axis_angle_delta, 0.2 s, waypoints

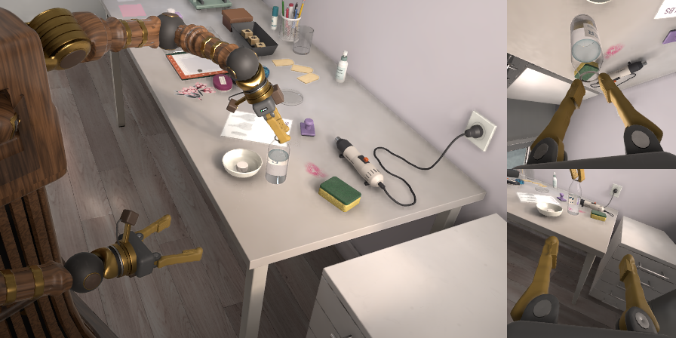R 440 219 99, 14 97 -18, 99 -14 0, 100. L 398 591 172, 39 35 -85, -68 73 -1, 24. Camera 989 -260 865, -49 62 -62, 74 67 8

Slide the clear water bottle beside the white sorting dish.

right position: 0.0 0.0 0.0
left position: -1.0 5.5 -0.6; rotation: 0.02 0.01 1.00 6.2; gripper: 2.1
